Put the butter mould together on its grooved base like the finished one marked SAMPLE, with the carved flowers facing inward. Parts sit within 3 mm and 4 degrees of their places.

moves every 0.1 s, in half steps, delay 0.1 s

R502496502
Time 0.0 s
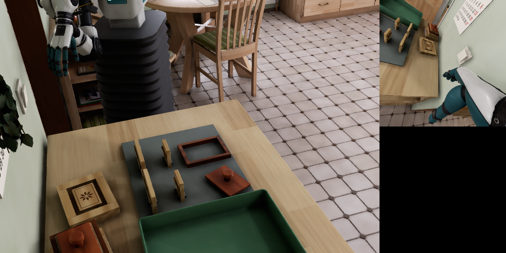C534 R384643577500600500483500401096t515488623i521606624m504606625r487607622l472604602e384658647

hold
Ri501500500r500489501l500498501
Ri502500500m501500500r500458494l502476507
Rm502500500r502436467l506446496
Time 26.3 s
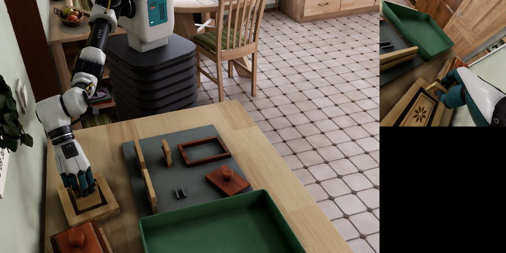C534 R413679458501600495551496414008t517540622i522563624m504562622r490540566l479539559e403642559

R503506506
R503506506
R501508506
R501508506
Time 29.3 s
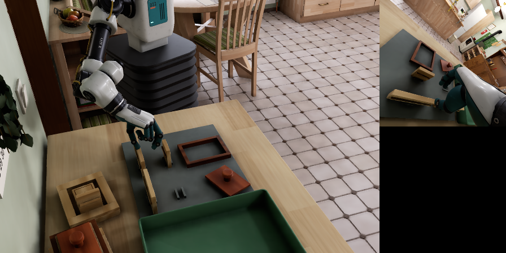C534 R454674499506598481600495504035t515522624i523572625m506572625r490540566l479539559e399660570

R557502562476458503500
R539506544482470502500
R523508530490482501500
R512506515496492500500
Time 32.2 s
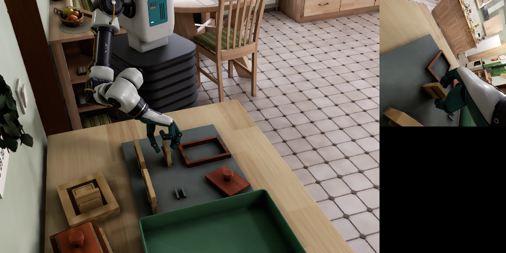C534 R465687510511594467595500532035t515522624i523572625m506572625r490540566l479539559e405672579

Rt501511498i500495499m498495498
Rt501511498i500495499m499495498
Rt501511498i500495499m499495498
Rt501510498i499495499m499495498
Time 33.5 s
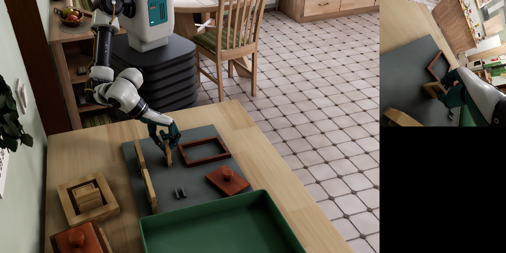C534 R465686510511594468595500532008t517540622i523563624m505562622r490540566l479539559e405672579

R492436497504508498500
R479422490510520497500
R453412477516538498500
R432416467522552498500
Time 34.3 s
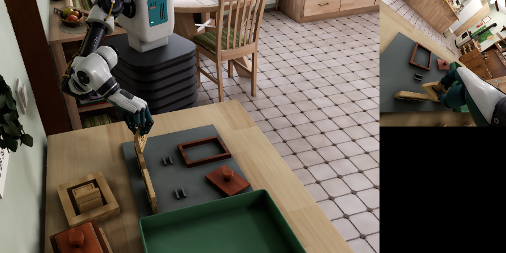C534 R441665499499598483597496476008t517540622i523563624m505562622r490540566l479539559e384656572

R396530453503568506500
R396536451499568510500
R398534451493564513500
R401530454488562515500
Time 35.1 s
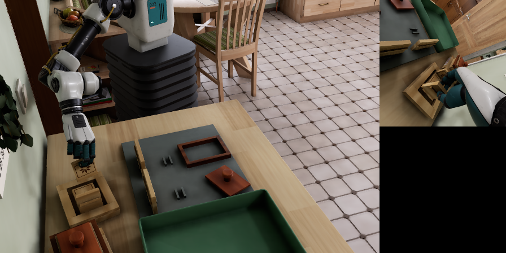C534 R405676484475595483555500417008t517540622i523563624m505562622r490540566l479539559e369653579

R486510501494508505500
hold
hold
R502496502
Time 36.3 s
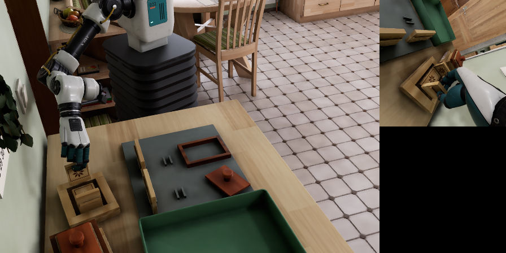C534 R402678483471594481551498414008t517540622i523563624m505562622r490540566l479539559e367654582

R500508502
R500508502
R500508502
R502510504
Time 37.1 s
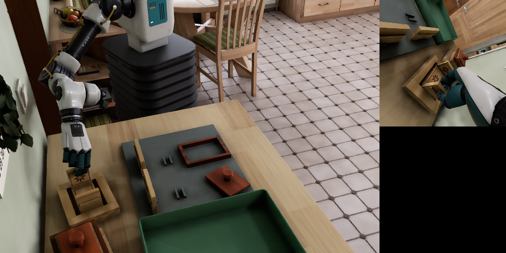C534 R402684484471594481551499414008t517540622i523563624m505562622r490540566l479539559e368657583

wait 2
Rt500505498i500498499m500498499
Rt499500500i500499500m500499500
Rt500498500i500502500m500502500
R500494502t500496500i500504500m500504500
R500480502t500487501i500509501m500509501
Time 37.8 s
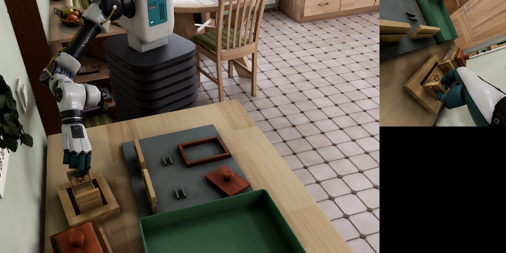C534 R402684484471594481551498414010t517539623i523564624m505563622r490540566l479539559e368657583

R502462502502500500500t499485501i501509501m501510502
R510452501508492497500t499488501i501504501m501505502
R520454502515480492500t499493501m501501502
R531472505523464488500t499497501m501499501
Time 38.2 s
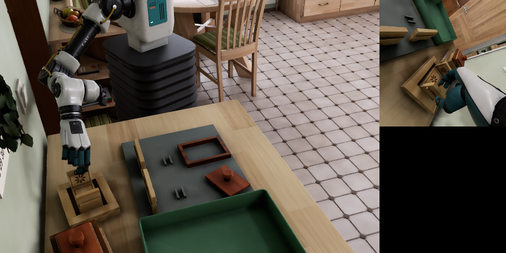C534 R402679484472595483552500415033t516525623i523573625m505573624r490540566l479539559e368654581

R536488512528450483500
R535498524528440483500
R532498537522434484500
R527496545516432484500
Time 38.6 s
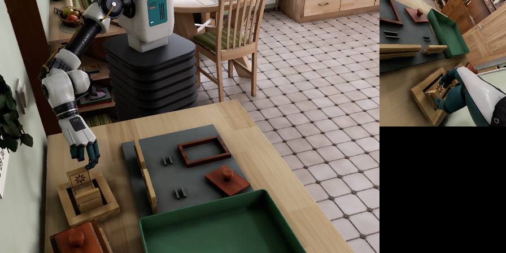C534 R409677486485599493576507435035t515522624i524572625m506572625r490540566l479539559e371650576

R524496554513428487500
R518496558509428489500
R517494561507430491500
R512494557506440495500
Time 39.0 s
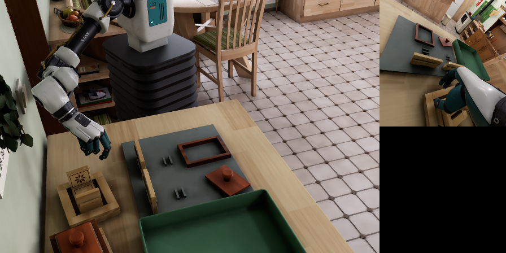C534 R414677495496600498598503478035t515522624i524572625m506572625r490540566l479539559e372646573

R509494549504448498500
R506494538502462498500
R503494526502474498500
R502496516
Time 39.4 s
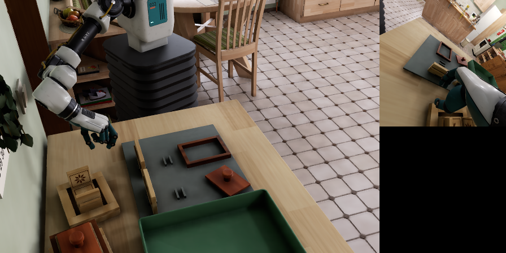C534 R417676504500600499599500514035t515522624i524572625m506572625r490540566l479539559e373646572

hold
hold
R500496502500500500500
hold
hold
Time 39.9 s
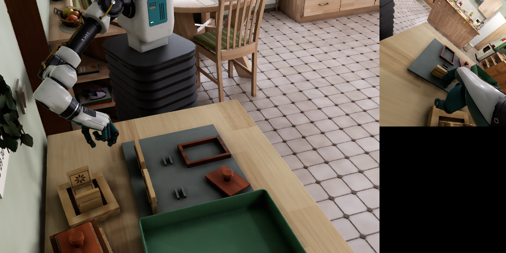C534 R417676506500600500598500520035t515522624i524572625m506572625r490540566l479539559e373646572

R500496504 B501502505
B502507519
B504512535
B505515545
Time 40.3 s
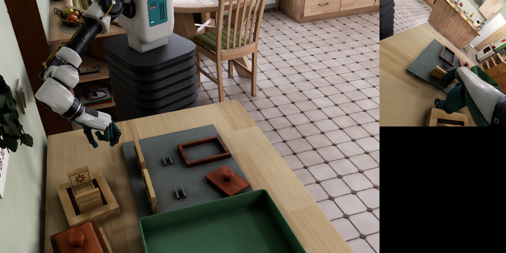C534 R423676505501600500597499523035t515522624i524572625m506572625r490540566l479539559e380646569

B505514541
B504510527
hold
hold
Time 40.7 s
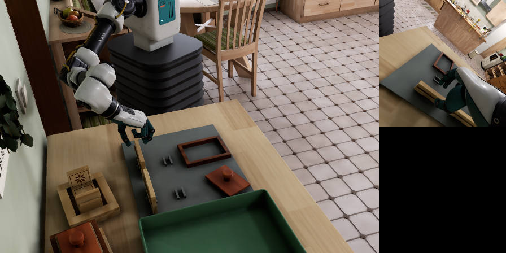C534 R446676506500600500595500533035t515522624i524572625m506572625r490540566l479539559e393646565

hold
hold
hold
hold
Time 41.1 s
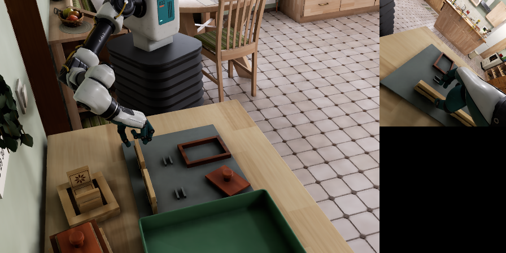C534 R444676505501600500595500532035t515522624i524572625m506572625r490540566l479539559e392646565

hold
hold
hold
R498508504
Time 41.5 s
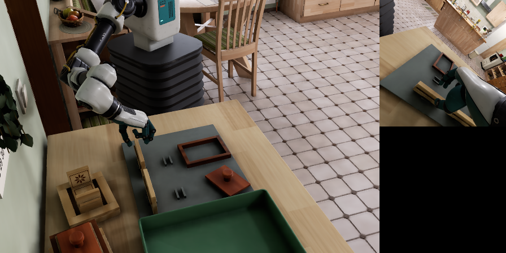C534 R445676505500600500595500532035t515522624i524572625m506572625r490540566l479539559e392646565

R498522504
R498538504
R498544502
R498538502
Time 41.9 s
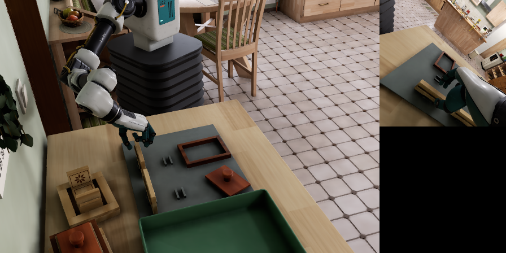C534 R444680505500600500595500532035t515522624i524572625m506572625r490540566l479539559e392647566

R500526502
R500510504
R500502504
hold
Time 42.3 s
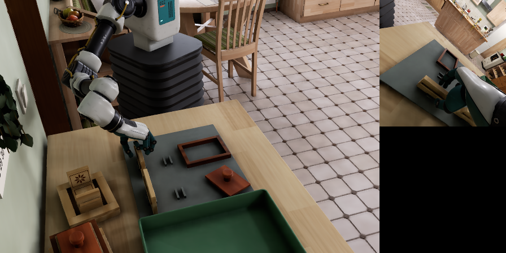C534 R444687505500600500595500532035t515522624i524572625m506572625r490540566l479539559e393650567

hold
Rt500504501i498498501m499497501
Rt501511498i499495499m499495498
Rt501511498i499495499m499495498
Rt501511498i500495499m499495498
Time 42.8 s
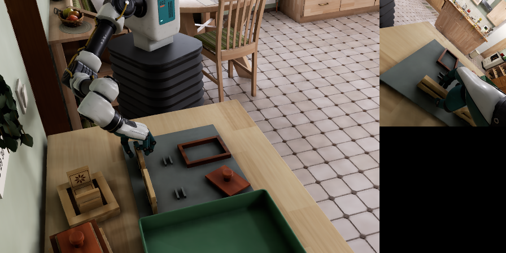C534 R444687505500600500595500532029t515526625i522570625m505569625r490540566l479539559e393650567

Rt501510498i500495499m499495498
Rt501509498i500495499m499495498
Rt501509498i500495499m500495498
Rt501509498i499495499m500495498
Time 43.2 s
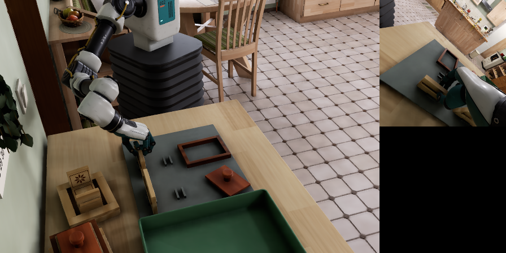C534 R444687505500600500595500532010t517539622i523564624m504563622r490540566l479539559e393650567

Rt501510497m500495498
Rt500511496i499495498
hold
hold
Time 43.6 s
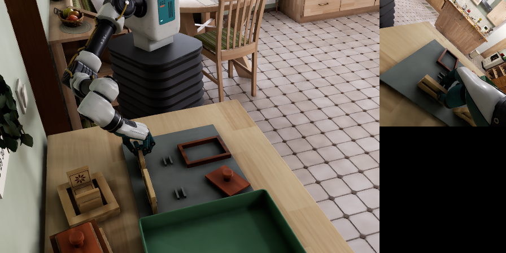C534 R444687505500600500595500532008t517540622i522563624m504562622r490540566l479539559e393650567

R500480504
R500462502500504500500
R501450494500518500500
R501450486500536502500
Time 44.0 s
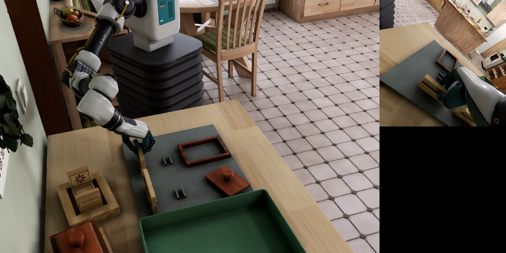C534 R444683505500600500595500531008t517540622i522563624m504562622r490540566l479539559e392648567

R498454478502554504500
R497458472502566504500
R497466472500568502500
R499470474500566502500
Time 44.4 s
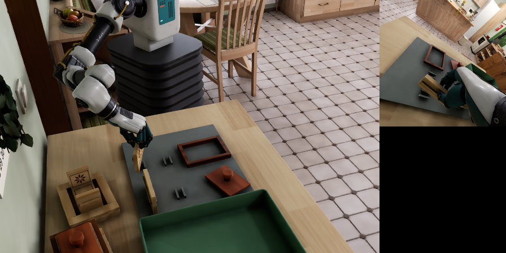C534 R444676501498600502600502500008t517540622i522563624m504562622r490540566l479539559e387644567

R497472476500562504500
R495472476500562504500
R493474477498562504500
R491476477498562502500
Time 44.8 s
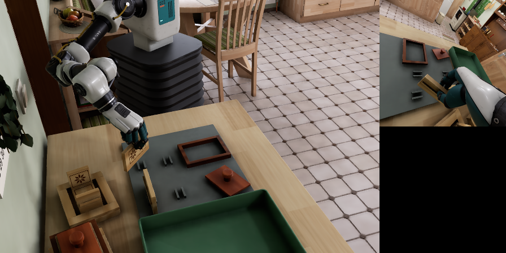C534 R443671496497600503591504458008t517540622i522563624m504562622r490540566l479539559e382641569

R490478479498562502500
R488480479498564504500
R484482482498568504500
R482482480498572504500
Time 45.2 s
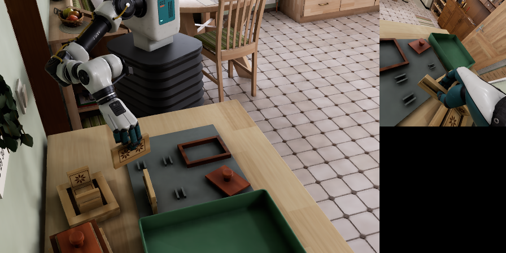C534 R440667490496600504561505421008t517540622i522563624m504562622r490540566l479539559e384644569

R478482480496572504500
R476484482496572504500
R472486483496572504500
R472490485498574504500
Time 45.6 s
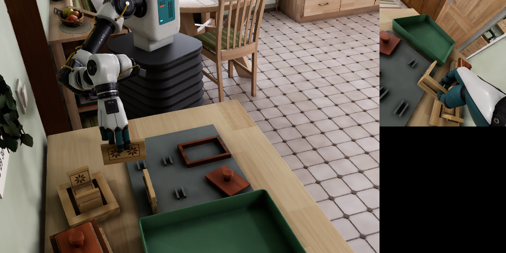C534 R436664486496600504522504403008t517540622i522563624m504562622r490540566l479539559e391650568

R470492485498572504500
R470494485498572504500
R468494483499572506500
R468498483499574506500
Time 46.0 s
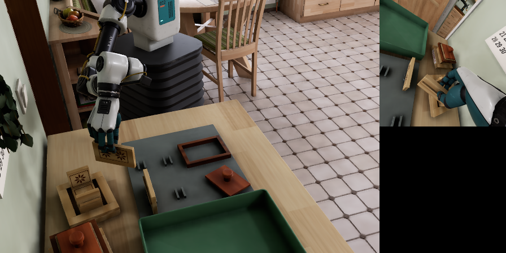C534 R430663482497600504473503404008t517540622i522563624m504562622r490540566l479539559e407656566

R468500483499572506500
R468502483499568506500
R472502485499560506500
R475504489499550506500
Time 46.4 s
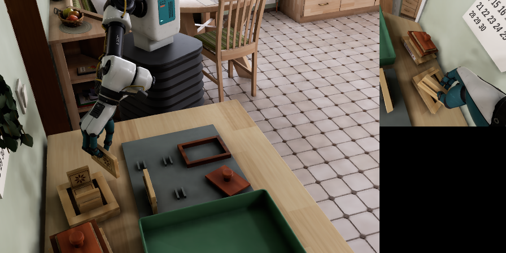C534 R424663478496600505431501427008t517540622i522563624m504562622r490540566l479539559e422654562

R483508494500536504500
R488508497500524502500
R494504501500512502500
hold
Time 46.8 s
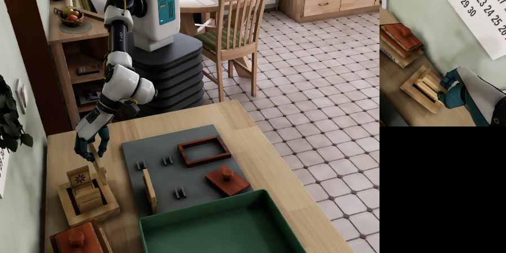C534 R420665476495600506414499449008t517540622i522563624m504562622r490540566l479539559e429649559

R500496504
hold
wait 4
R500518504500498498500
R502540504500496498500
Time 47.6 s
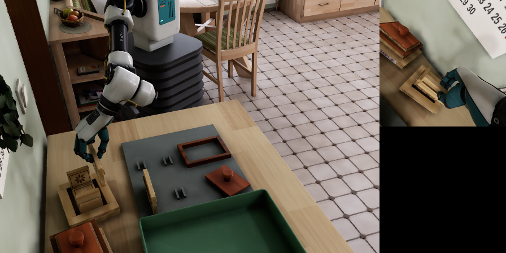C534 R420666476494600506413498450008t517540622i522563624m504562622r490540566l479539559e429649559

R500550504500494498500
R500540502
R494528501500498498500
R490520497
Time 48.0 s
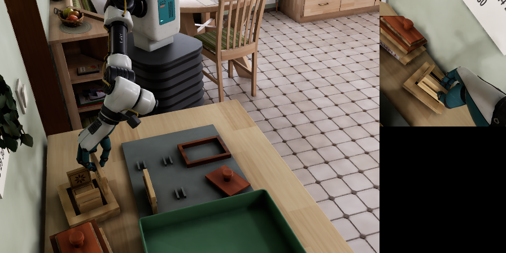C534 R420675476495600506415499448008t517540622i522563624m504562622r490540566l479539559e427653561

R485514496
R485512496
R492512499
R496514502
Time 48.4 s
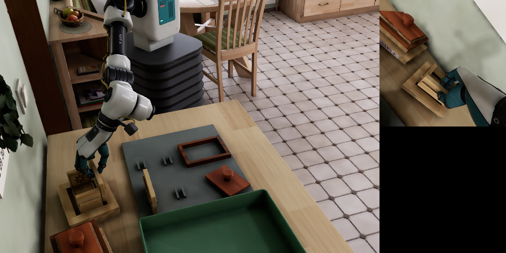C534 R417679475496600506415500448008t517540622i522563624m504562622r490540566l479539559e425653562

R500512504
R500508502
R502504500
R504500498
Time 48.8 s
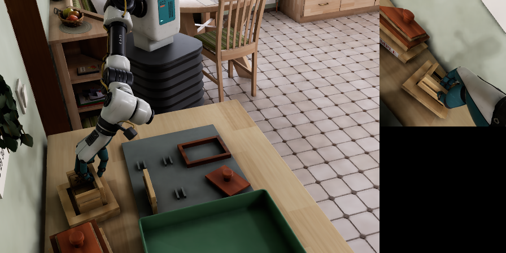C534 R417682474496600506415500447008t517540622i522563624m504562622r490540566l479539559e425654562

R506498497
R504496498
R502498502496500498500
R499500506494500499500
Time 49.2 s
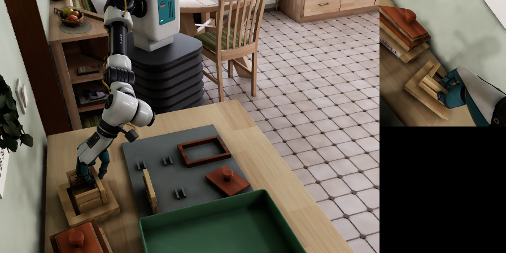C534 R418683473496600506415500447008t517540622i522563624m504562622r490540566l479539559e427653562

R497502508492500497500
R497504508492500497500
R497502508494500497500
R499502508
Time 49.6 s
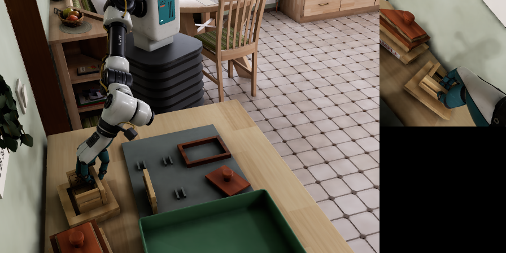C534 R418684474498600501415499448008t516540622i522563624m504562622r490540566l479539559e424656564

R500500504498500498500
R500498504
hold
hold
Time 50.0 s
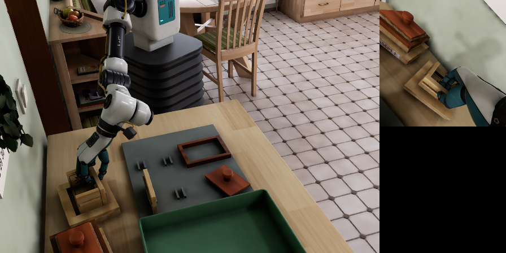C534 R418684475499600500415499448007t516540622i522563623m504562622r490540566l479539559e422658565

Rt500508497i500496499m500497499
Rt500503499i500499500m500499500
Rt500499500i500501500m500501500
R500494502t500497500i500503500m500503500
R500480502t500495500i500505500m500505500
R502462504t499485501i501509501m501510502
